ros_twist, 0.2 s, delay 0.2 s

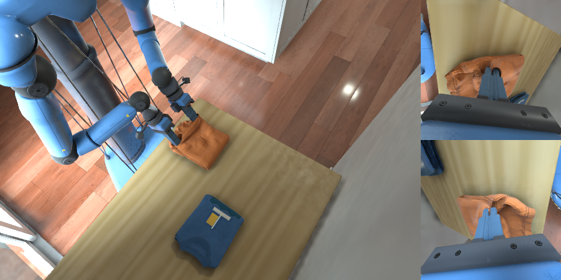R 318 -27 67, 57 -4 -82, -82 6 -57, 3. L 328 103 68, 57 -4 -82, 82 -6 58, 3. Base. Camera 756 -416 1135, -26 38 -89, 87 49 -5

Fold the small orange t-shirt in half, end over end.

right_twist: {linear: {x: -0.019, y: 0.004, z: -0.022}, angular: {x: -0.02, y: 0.19, z: 0.00}}
right_gripper: {position: 0.001}
left_twist: {linear: {x: -0.018, y: -0.001, z: -0.023}, angular: {x: 0.02, y: 0.19, z: -0.01}}
left_gripper: {position: 0.000}
cmd_vel: {linear: {x: 0.000, y: 0.000}, angular: {z: 0.00}}
